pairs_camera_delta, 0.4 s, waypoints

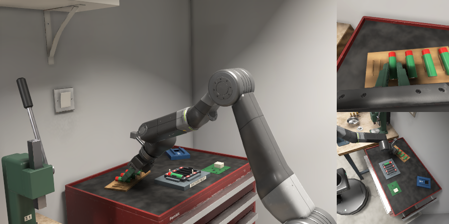R -158 245 1344, -63 69 37, 36 -17 92, 17. Base. Camera 492, -3 -99 -17

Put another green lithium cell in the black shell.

position x=+21 y=-49 z=-6 rotation rx=-0.6 ry=+1.9 rz=-0.4 grip=-17 | base forward=+0 left=+0 turn_left=+0.0
